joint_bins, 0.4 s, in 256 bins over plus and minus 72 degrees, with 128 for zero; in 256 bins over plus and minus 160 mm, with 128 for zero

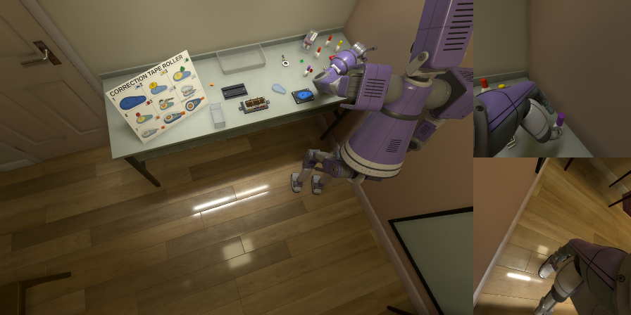R joints 11 19 -41 38 -131 23 -9, 76 -242 410, 48 19 -86, -87 -1 -49, 96, tips 15 -12 123, 21 106 124, 4 106 125, -13 107 122. L joints 65 11 -48 82 30 -50 63, 596 -96 888, 2 -65 -76, -100 -2 0, 17, tips 15 -24 124, 15 -69 125, 6 -43 74, -10 -40 66. Torso joints 447. Base. Camera -580 692 1917, 38 -2 -93, 7 -100 5

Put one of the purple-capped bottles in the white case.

128 128 128 128 128 128 128 255 128 128 128 128 128 128 128 128 128 128 128 128 144 123 122 94 188 135 62 45 128 128 128 128 128 128 128 128 128 128 128 128 128 128 128 128
